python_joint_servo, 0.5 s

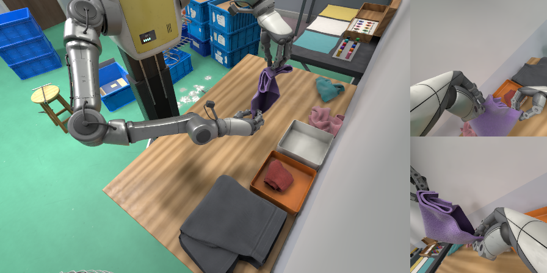R joints 50 40 -74 99 43 0 98, 619 77 1034, -29 92 -27, 95 30 0, 1, tips 18 45 131, 24 62 134, 7 63 134, -11 60 131. L joints 125 61 -126 131 54 -52 109, 617 137 1210, 8 0 -100, -100 1 -8, 0, tips 17 -44 134, 25 -61 135, 6 -59 135, -11 -54 132. Torso joints 823. Base. Camera 955 -396 1601, -51 36 -78, 64 76 -7
right.servo_j([0.877, 0.698, -1.283, 1.735, 0.743, -0.006, 1.704])
right.gripper.move(0.001)
right.move_thumb(0.018, 0.045, 0.131)
right.move_index(0.024, 0.062, 0.134)
right.move_middle(0.007, 0.063, 0.134)
right.move_ring(-0.011, 0.060, 0.131)
left.servo_j([2.190, 1.066, -2.191, 2.284, 0.945, -0.902, 1.899])
left.gripper.move(0.000)
left.move_thumb(0.017, -0.044, 0.134)
left.move_index(0.025, -0.061, 0.135)
left.move_middle(0.006, -0.059, 0.135)
left.move_ring(-0.011, -0.054, 0.132)
torso.move(0.823)
base.move(0.000, 0.000, 0.000)

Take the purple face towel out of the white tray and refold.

right.servo_j([1.060, 0.859, -1.407, 1.854, 0.761, -0.125, 1.722])
right.gripper.move(0.000)
right.move_thumb(0.018, 0.053, 0.128)
right.move_index(0.024, 0.056, 0.132)
right.move_middle(0.007, 0.060, 0.133)
left.servo_j([2.188, 1.068, -2.190, 2.290, 0.932, -0.905, 1.899])
left.move_thumb(0.019, -0.059, 0.128)
left.move_index(0.023, -0.050, 0.131)
left.move_middle(0.006, -0.055, 0.133)
